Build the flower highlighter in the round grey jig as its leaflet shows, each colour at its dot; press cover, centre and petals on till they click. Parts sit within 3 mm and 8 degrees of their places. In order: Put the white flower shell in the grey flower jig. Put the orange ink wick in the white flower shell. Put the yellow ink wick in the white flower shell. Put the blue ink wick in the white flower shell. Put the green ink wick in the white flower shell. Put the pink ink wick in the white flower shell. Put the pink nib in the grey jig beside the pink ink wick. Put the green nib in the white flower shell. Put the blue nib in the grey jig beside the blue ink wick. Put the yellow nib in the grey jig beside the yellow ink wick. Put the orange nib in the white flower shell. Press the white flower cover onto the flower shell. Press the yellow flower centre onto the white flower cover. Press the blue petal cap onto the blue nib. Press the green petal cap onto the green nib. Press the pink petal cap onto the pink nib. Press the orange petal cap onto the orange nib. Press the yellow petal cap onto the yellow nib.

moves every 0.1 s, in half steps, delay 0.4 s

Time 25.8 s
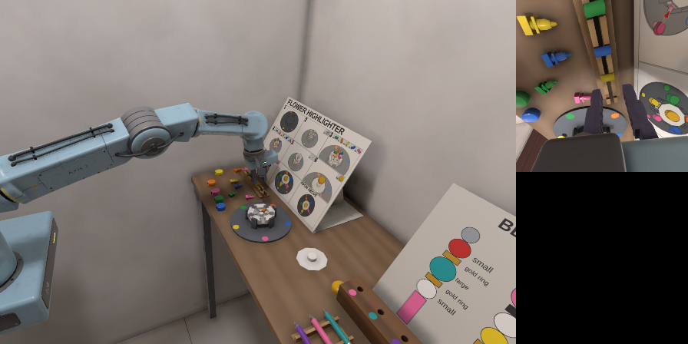C531 R504641467509600503590490544026e437577414

hold
R500504498500504498500
R500508496500506498500
R500510498
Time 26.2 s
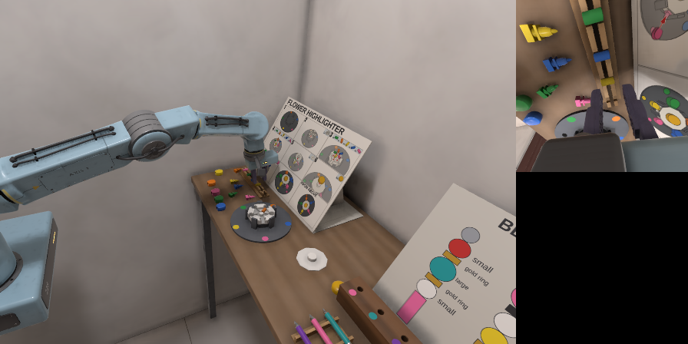C531 R504642467508600504590491543026e437578414

R500510500
R500512500
R500510500
R502508500
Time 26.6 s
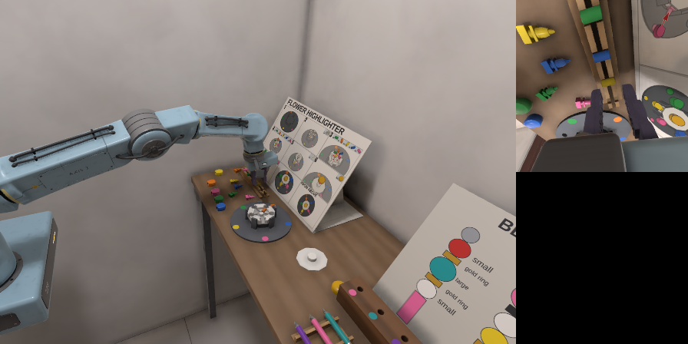C531 R504643467509599504591490541026e437578414

R502504502
R502502502
hold
hold
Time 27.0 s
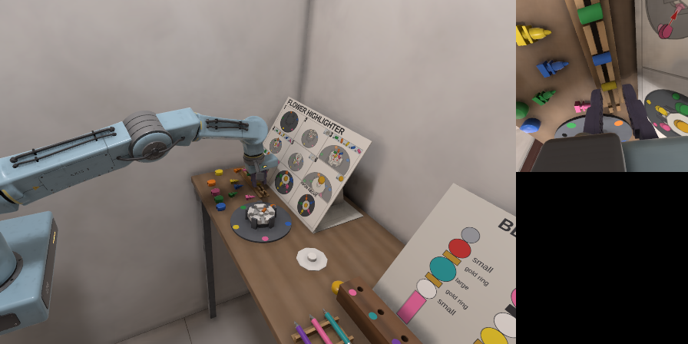C531 R504645467509599504591490541026e437579414

R500500500500500500490
hold
hold
hold
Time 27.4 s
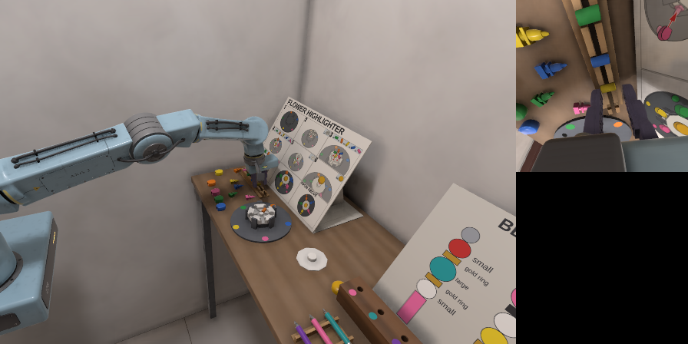C531 R504646467509599504591490541026e437580414

hold
R500494500
R500484498500500500497
R501468488496500498500
R500456472490500497500
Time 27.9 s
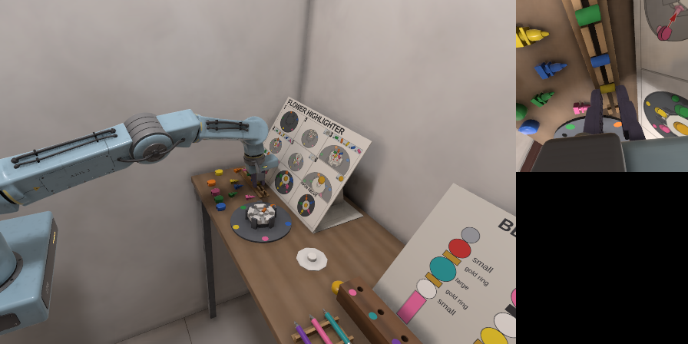C531 R504646467509599504591490541018e437580414

R496456444482502495500
R494468420471502492500
R495482404465500490500
R493492400463500491500e488446479
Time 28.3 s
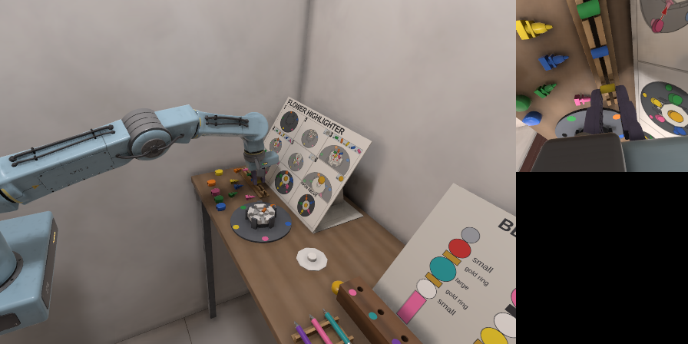C531 R504641465510599502591490541018e437577414

R495498398463502493500
R495500398463500493500
R494508414469500492500
R495514432475500494500
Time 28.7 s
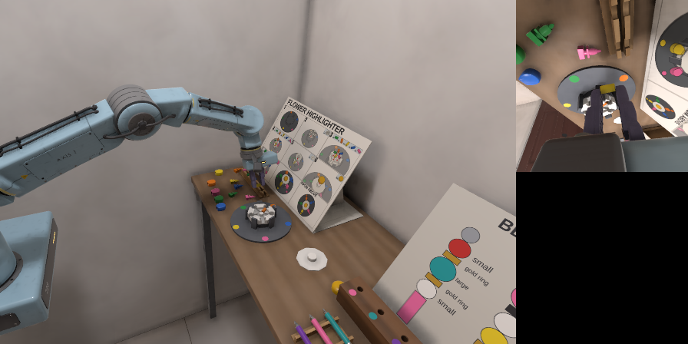C531 R503635447516597480591493542018e435562409

R497514458484500495500
R499510480490500497500
R500506494
hold
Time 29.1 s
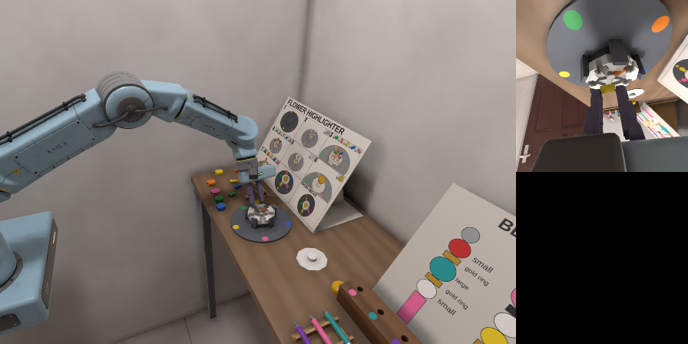C531 R502636427522588458591498542018e432554406

R500500500
hold
hold
R500504500500500502500
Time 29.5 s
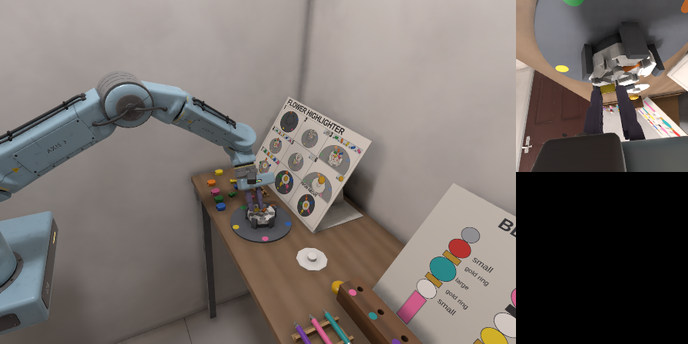C531 R502638423523585452591499542017e432554407

R500508500
R502512500
R500512500
R500512500
R500510500
R500508500
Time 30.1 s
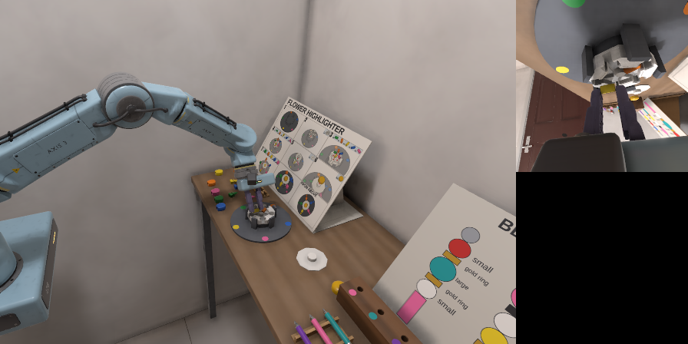C531 R502639422522585452591500542018e432555407

R500504500498500500503
R500502500
R500502500500500500500
hold
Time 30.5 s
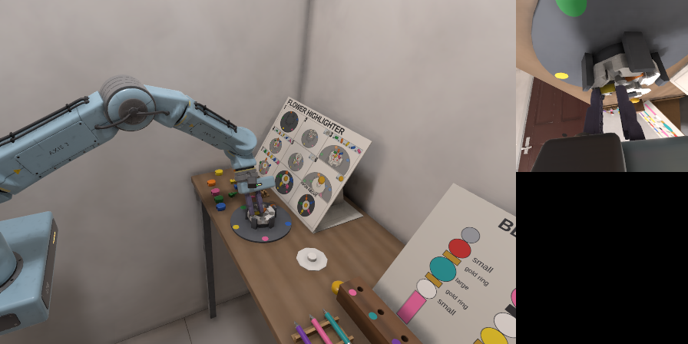C531 R502641422523585452591500542018e433556407

hold
hold
hold
hold
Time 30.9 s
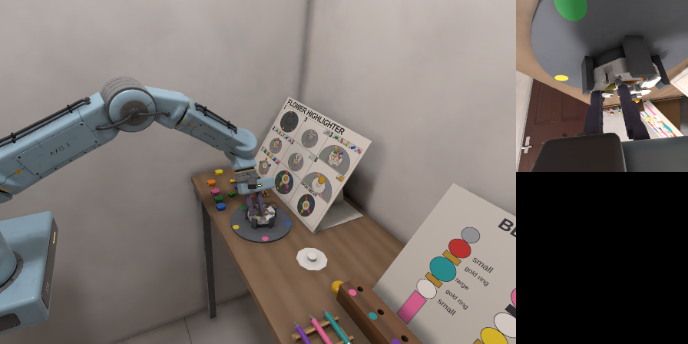C531 R502642423523585452591500542021e433557408

R498500498
hold
hold
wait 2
R500496500
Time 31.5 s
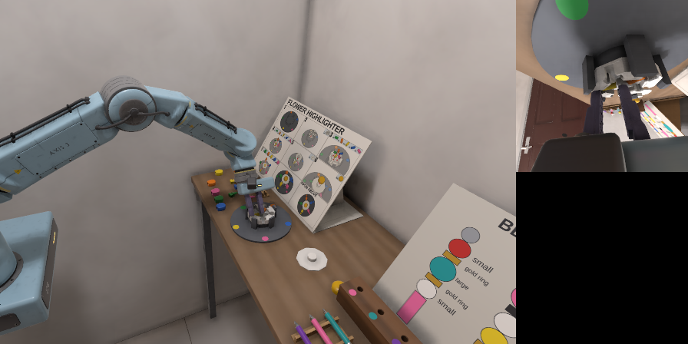C531 R502642422523585452591500542021e433557408

R500488500
R500480502502500500500
R499478512506500502500
R498478526512500505500
R498486550525500508500
R497496568535500512506
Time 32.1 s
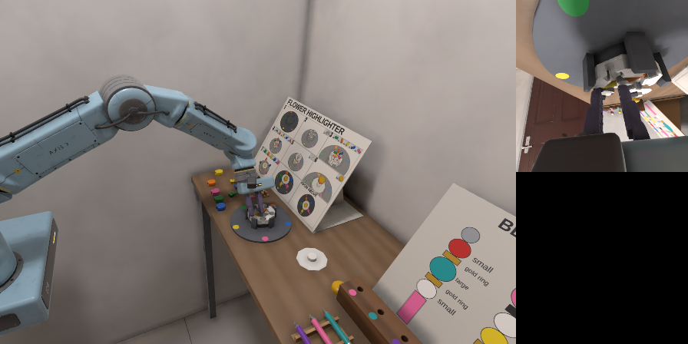C531 R502640422522585452591500542021e433556407

R497502576539500513500
R498500580541500513500
R496500583543500515500
R496502583541500515500
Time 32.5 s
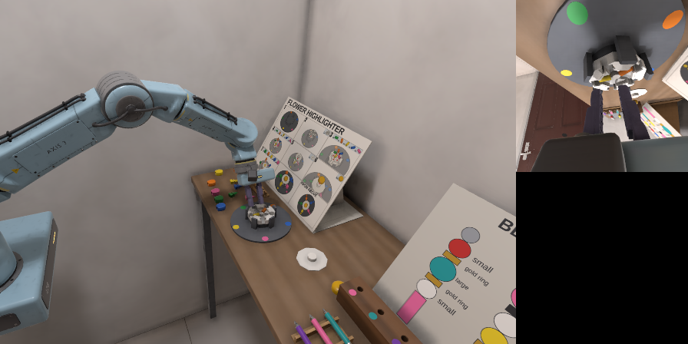C531 R501636429519590461591499542021e433554406

R496502581541500515500
R496502581543500513500
R498504580543500513500
R498508580541500515500
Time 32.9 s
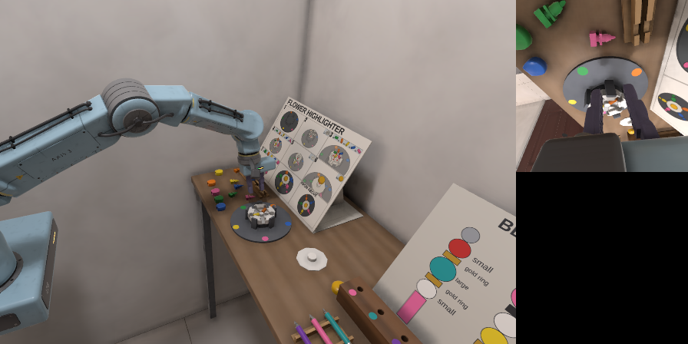C531 R500636446509599490591496542027e436558403

R497518572537500513500
R496526558531502510500
R497522536519502507500
R499514520510500503500
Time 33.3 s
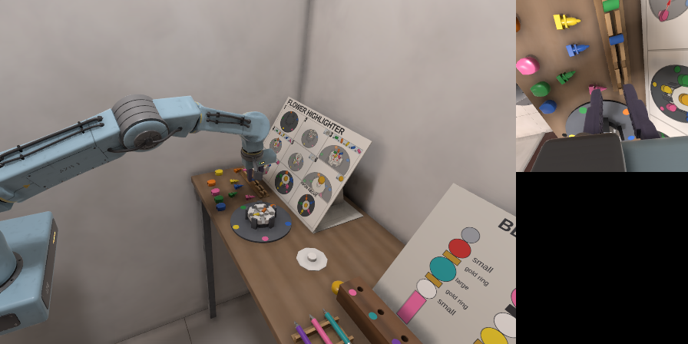C531 R499636464499598521591493540027e440567401

hold
hold
hold
R498504500
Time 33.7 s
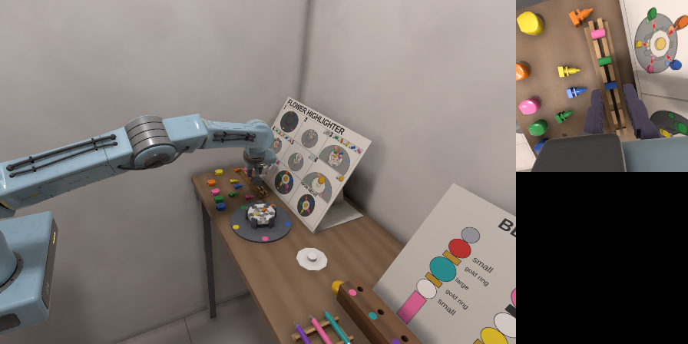C531 R499641477491590542592492538027e443579403

R498508502502498500500
R500512502
R500512500
R500510500
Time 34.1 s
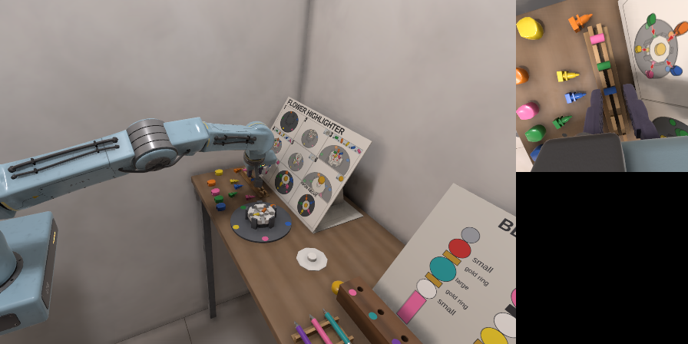C531 R499641477491590543592491538027e443579403

R500510500
R502508500
R502504500500500500489
R502502500
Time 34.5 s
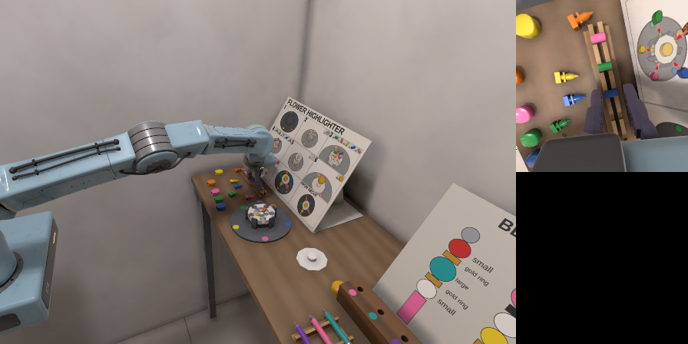C531 R498644478490589544592491539027e443581403

hold
hold
hold
R500492500500500500497
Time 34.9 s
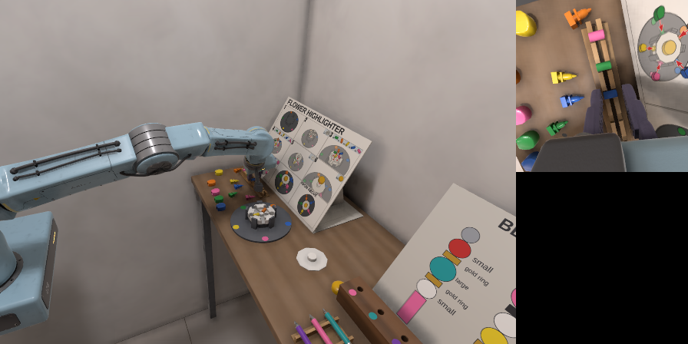C531 R499645477490589544592491539021e443582403

R502480498500502500500
R505464484500506500500
R507454463500512502500
R515460431502522504500
R519476406504532504500e513434401
